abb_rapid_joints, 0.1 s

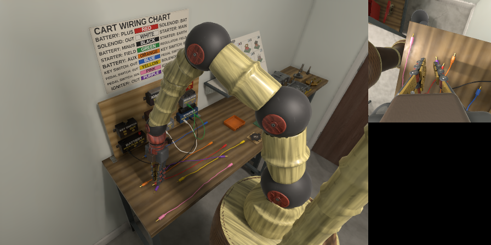R joints -2 19 35 102 21 31 -113, 491 68 1007, -10 18 -98, 99 12 -8, 21. Torso joints 401. Camera 45 434 1833, 47 -59 -65, -78 -63 1
MoveAbsJ [-2.0,19.0,35.0,102.1,21.0,30.7,-113.1], vmax, fine, tool0;
g_MoveTo 20.6;
Set_torso [400.9];

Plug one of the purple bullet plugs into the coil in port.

MoveAbsJ [-1.6,23.3,33.9,97.0,17.6,33.6,-118.0], vmax, fine, tool0;
